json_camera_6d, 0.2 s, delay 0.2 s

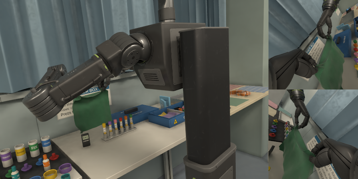R -182 -2 1159, -19 96 22, -98 -20 5, 0, tips 14 39 101, 18 50 105, 3 52 105, -11 46 102, -23 47 92. L -310 33 1053, 11 88 46, -1 46 -89, 0, tips 13 -36 103, 18 -48 105, 3 -48 106, -10 -42 102, -23 -44 92. Base. Camera 473, -10 -98 -19
{"right": {"position": [-0.182, -0.002, 1.159], "rotation": [-0.098, 0.209, -0.973, -0.977, -0.205, 0.055], "gripper": 0.000, "thumb": [0.014, 0.039, 0.101], "index": [0.018, 0.050, 0.105], "middle": [0.003, 0.052, 0.105], "ring": [-0.011, 0.046, 0.102], "little": [-0.023, 0.047, 0.092]}, "left": {"position": [-0.310, 0.033, 1.053], "rotation": [0.994, -0.093, -0.059, -0.009, 0.464, -0.886], "gripper": 0.000, "thumb": [0.013, -0.036, 0.103], "index": [0.018, -0.048, 0.105], "middle": [0.003, -0.048, 0.106], "ring": [-0.010, -0.042, 0.102], "little": [-0.023, -0.044, 0.092]}, "base": [0.000, 0.000, 0.000]}

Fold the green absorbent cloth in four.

{"right": {"position": [-0.186, -0.034, 1.154], "rotation": [-0.098, 0.209, -0.973, -0.977, -0.205, 0.055], "gripper": 0.000, "thumb": [0.015, 0.050, 0.096], "index": [0.017, 0.039, 0.101], "middle": [0.004, 0.046, 0.103], "ring": [-0.011, 0.046, 0.102], "little": [-0.023, 0.047, 0.092]}, "left": {"position": [-0.314, 0.003, 1.047], "rotation": [0.994, -0.093, -0.059, -0.009, 0.463, -0.886], "gripper": 0.000, "thumb": [0.013, -0.040, 0.101], "index": [0.017, -0.042, 0.103], "middle": [0.003, -0.045, 0.104], "ring": [-0.010, -0.042, 0.102], "little": [-0.023, -0.044, 0.092]}, "base": [0.000, 0.000, 0.000]}
